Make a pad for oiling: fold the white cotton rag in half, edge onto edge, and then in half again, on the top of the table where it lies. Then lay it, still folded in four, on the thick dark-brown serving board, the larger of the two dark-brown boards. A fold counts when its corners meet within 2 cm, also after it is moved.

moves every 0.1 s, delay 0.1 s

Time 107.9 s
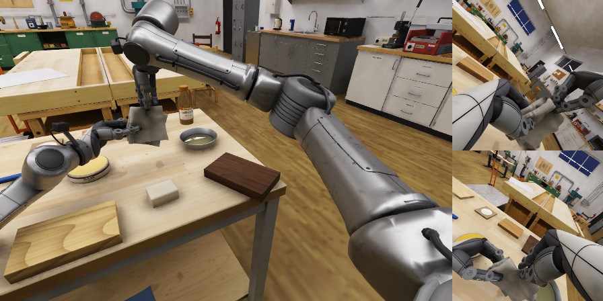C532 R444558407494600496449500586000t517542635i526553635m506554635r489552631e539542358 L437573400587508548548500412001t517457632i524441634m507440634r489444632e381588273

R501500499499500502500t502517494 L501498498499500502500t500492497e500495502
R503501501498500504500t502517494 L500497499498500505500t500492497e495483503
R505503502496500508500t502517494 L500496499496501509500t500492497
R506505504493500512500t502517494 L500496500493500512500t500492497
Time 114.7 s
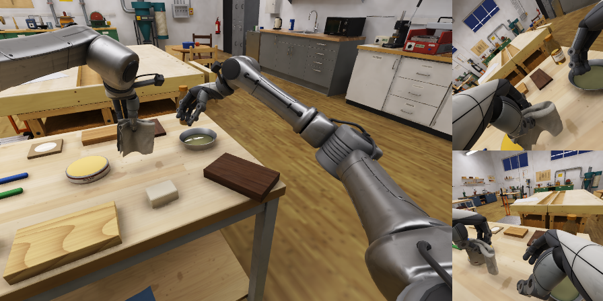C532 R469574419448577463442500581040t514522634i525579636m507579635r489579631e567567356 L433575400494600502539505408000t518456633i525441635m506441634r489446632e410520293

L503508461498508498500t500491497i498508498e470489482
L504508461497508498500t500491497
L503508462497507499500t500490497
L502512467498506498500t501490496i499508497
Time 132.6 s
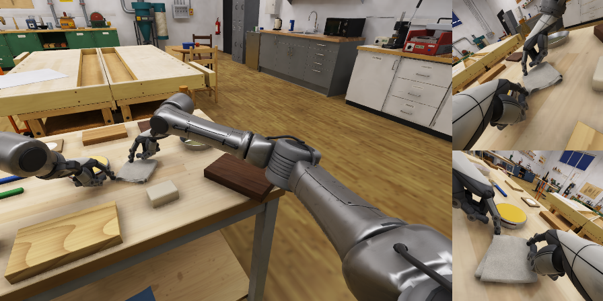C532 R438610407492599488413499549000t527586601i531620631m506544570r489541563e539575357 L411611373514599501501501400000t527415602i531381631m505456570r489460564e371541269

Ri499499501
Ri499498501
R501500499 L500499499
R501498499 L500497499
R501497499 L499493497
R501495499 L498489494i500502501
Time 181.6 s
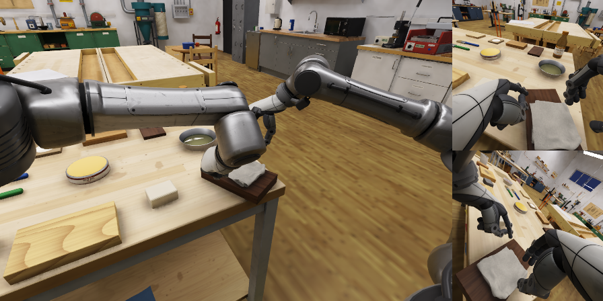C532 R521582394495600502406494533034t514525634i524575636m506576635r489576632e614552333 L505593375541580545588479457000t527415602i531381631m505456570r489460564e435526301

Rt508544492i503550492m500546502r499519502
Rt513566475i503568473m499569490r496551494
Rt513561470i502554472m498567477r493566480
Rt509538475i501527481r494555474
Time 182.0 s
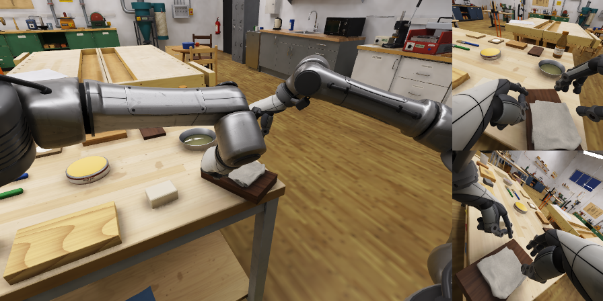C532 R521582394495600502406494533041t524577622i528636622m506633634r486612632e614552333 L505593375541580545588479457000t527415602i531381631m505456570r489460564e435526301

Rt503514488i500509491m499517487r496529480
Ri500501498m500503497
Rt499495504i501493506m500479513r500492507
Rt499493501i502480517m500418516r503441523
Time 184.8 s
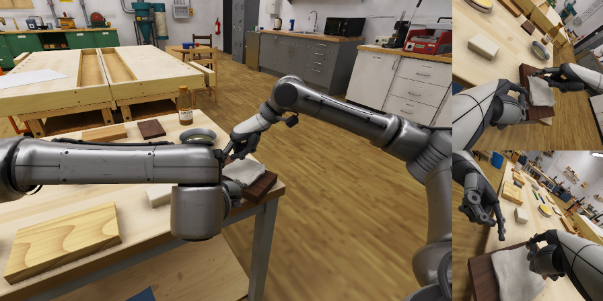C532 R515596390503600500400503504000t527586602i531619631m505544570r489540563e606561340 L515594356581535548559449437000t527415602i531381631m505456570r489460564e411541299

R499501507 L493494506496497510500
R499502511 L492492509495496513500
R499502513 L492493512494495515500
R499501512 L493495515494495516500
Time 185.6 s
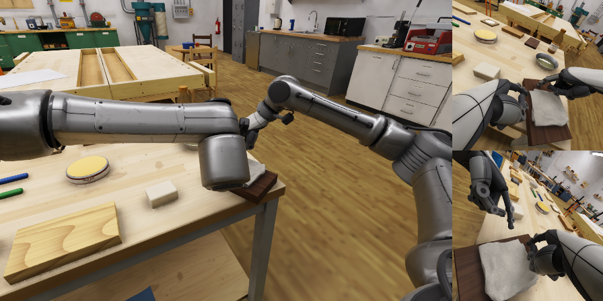C532 R514598398503600500400503504000t527586602i531619631m505544570r489540563e602563343 L509593367558567547580466451000t527415602i531381631m505456570r489460564e425527300

L501506517496497510500
L501506515497498509500
L500504511498498507500
L500501506
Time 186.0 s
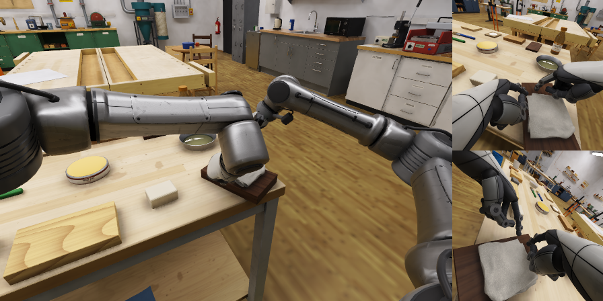C532 R514598398503600500400503504000t527586602i531619631m505544570r489540563e601563343 L509597375543579545587477457000t527415602i531381631m505456570r489460564e438528302

L500500501500499501500
hold
hold
hold
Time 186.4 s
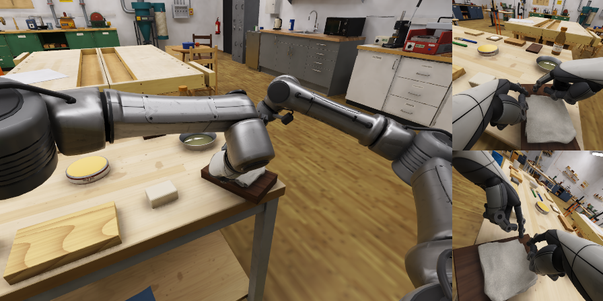C532 R514598398503600500400503504000t527586602i531619631m505544570r489540563e602563343 L509597377541580545588479458000t527415602i531381631m505456570r489460564e440529303

hold
hold
L500498498
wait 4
Le498513503
Le494521504
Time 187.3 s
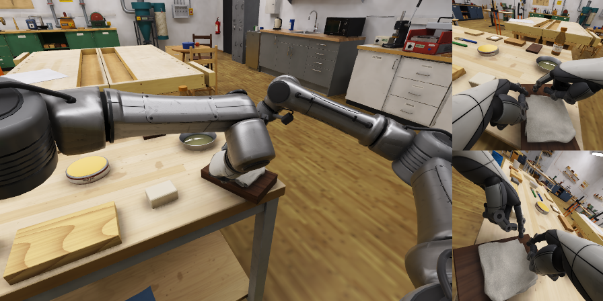C532 R514598398503600500400503504000t527586602i531619631m505544570r489540563e602563343 L509597376541580545588479458000t527415602i531381631m505456570r489460564e440529303

L501499495
L504498490e500506501
R501498495 L510496483
R501498490 L514496476
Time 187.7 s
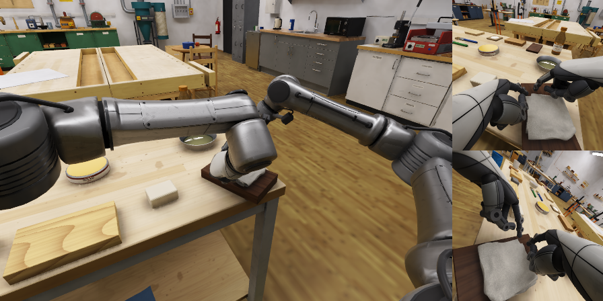C532 R514598397503600500400503504000t527586602i531619631m505544570r489540563e602563342 L511596374541580545588479458000t527415602i531381631m505456570r489460564e438533303

R501499486e506497496 L519497475
R502499484e509495494 L522500480
R502501485 L522503486
R501504487 L519506489
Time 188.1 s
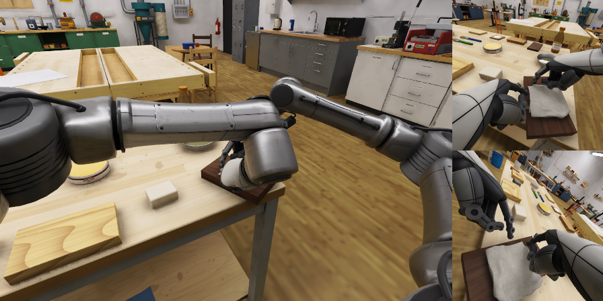C532 R515598392503600500400503504000t527586602i531619631m505544570r489540563e606562340 L519597365541580545588479458000t527415602i531381631m505456570r489460564e445532304

R500505492 L513508493
R500506496 L505508497
R499506498 L501507499
R499505499 L499505499
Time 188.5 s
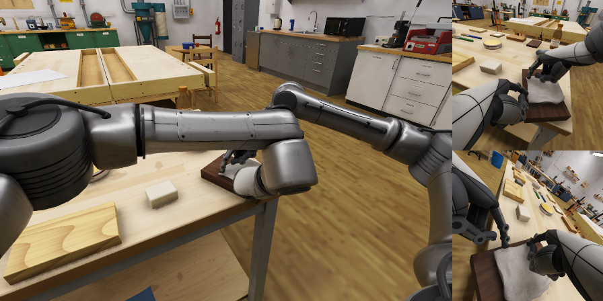C532 R515601390503600500400503504000t527586602i531619631m505544570r489540563e607562339 L524600363540580545588479458000t527415602i531381631m505456570r489460564e448534304

R499503499 L499503498
hold
L500500499
R500500499i499499500
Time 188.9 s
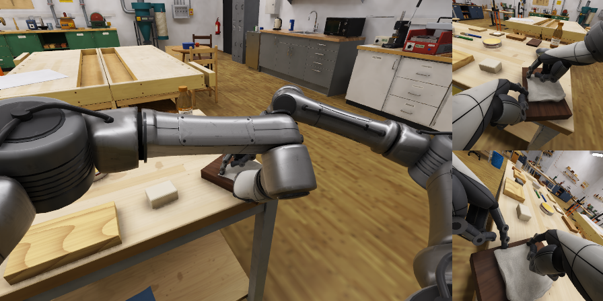C532 R515602390503600500400503504000t527586602i531619631m505544570r489540563e607563339 L524601363540580545588479458000t527415602i531381631m505456570r489460564e448535304

hold
Li500501501
L501499498e503498499
Le502498499
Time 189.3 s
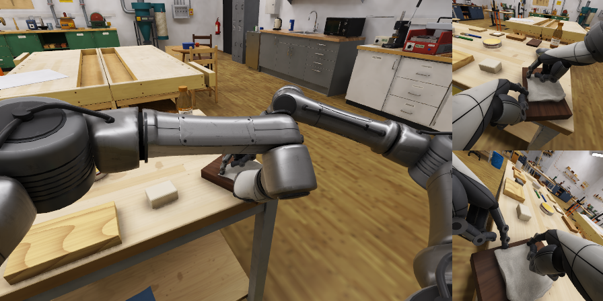C532 R515602390503600500400503504000t527586602i531619631m505544570r489540563e607563339 L524601363540580545588479458000t527415602i532381631m505456570r489460564e449535304

L501499497i499501500e501505501
Ri500499501 L501499497i499502500e500509502
L501500497i499500500e501505501
L502500498i499501500
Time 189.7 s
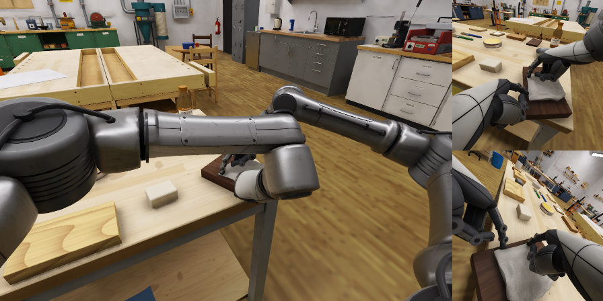C532 R515602390503600500400503504000t527586602i531619631m505544570r489540563e607563339 L525601362540580545588479458000t527415602i532381631m505456570r489460564e449535304

L502500497
L502499497
Le500507501
Ri500499500 L501499498
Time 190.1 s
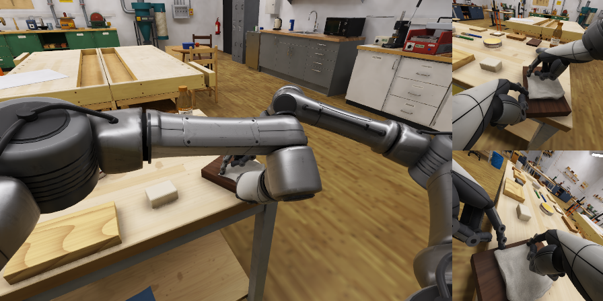C532 R515602390503600500400503504000t527586602i531619631m505544570r489540563e607563339 L526601362540580545588479458000t527415602i531381631m505456570r489460564e449535304

L501500497
hold
L501500498
Li498501501
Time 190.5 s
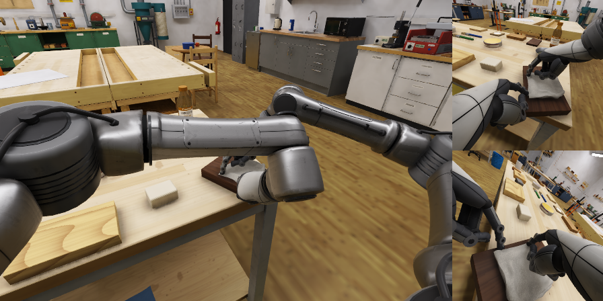C532 R515602390503600500400503504000t527586602i531619631m505544570r489540563e607563339 L526601361540580545588479458000t527415602i532380630m505456570r489460564e450536304

L500499499i498502501
Ri499499501
L499498499
L498496499
L496492499501500497500i499502501e494489498
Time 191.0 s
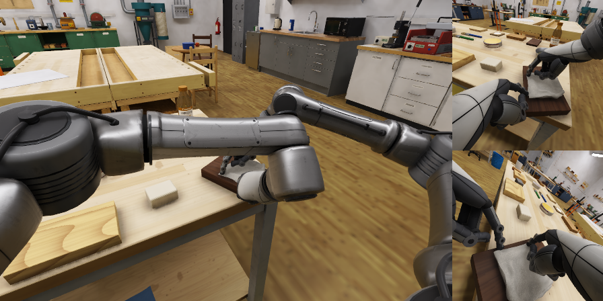C532 R515602390503600500400503504000t527586602i531619631m505544570r489540563e607563339 L526601361540580545588479458000t527415602i530382631m505456570r489460564e449535304

L492489498502500494500i501500500e486487498
L488489496504500490500i501499500e474494499
L486492495505500486500e465501499
L486494496506501484500e463507499
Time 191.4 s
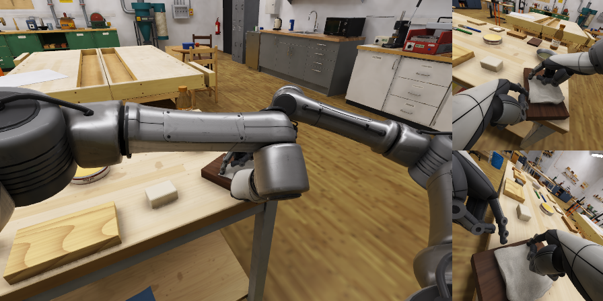C532 R515602390502600500400502504000t527586602i531619631m505544570r489540563e607563339 L523597361549573548585471457000t527415602i531382631m505456570r489460564e443532304

Ri500499500 L487496497506501484500
L489497499506500483500
L490499500506500483500
Ri500499500 L490500500506500484500
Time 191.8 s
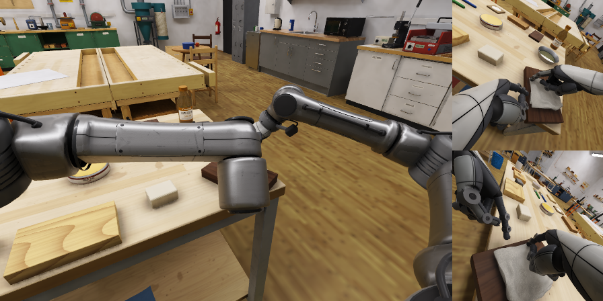C532 R515602390502600500400502504000t527586602i531619631m505544570r489540563e607563339 L518595361567551554574453452000t527415602i531381631m505456570r489460564e425537302

L490500499506501484500
L492500499506501486500
L494500500505500489500
L496500500503500494500
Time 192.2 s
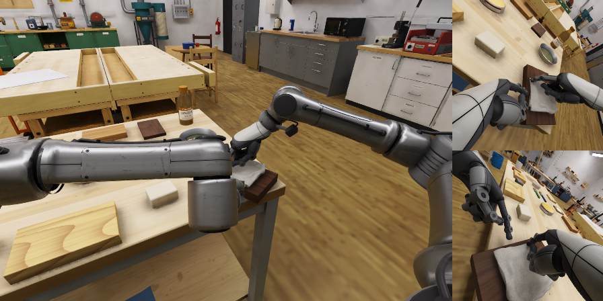C532 R515602390503600500400503504000t527586602i531618631m505544570r489540563e608563339 L516594361575533557564444448000t527415602i531382631m505456570r489460564e416544301

hold
hold
L500499498
R500495499
R500491499
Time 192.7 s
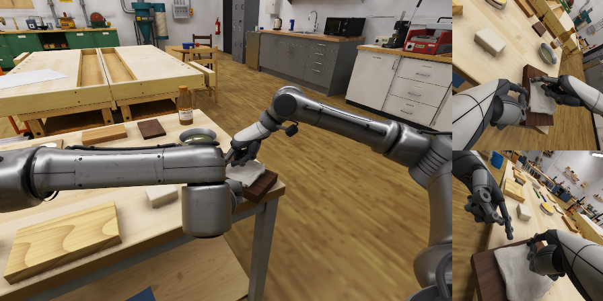C532 R515602390503600500400503504000t527586602i531618631m505544570r489540563e607563339 L515594361576530557562443447000t527415602i531382631m505456570r489460564e413547300

R503488503 L499497501499500503500
R508487509i500501500 L497496503497499507500
R513489515500500501500 L497495504496499510500
R516493519500500502500 L497494505496500511500
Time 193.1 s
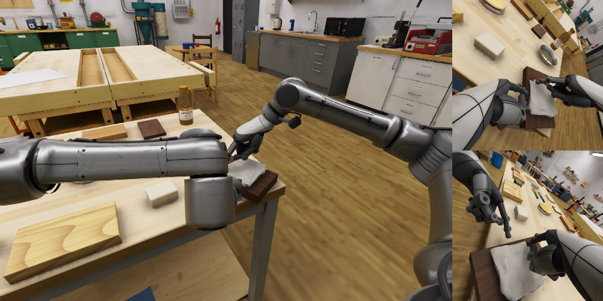C532 R518597393503600500400503504000t527586602i531618631m505544570r489540563e607561339 L514594362574537557567445449000t527415602i531382631m505456570r489460564e415544301

R517494520500500502500 L496494507495500513500
R515494519 L495494509494500516500
R512495514 L496495511494500517500
R508497509501500500500 L496496514494500516500
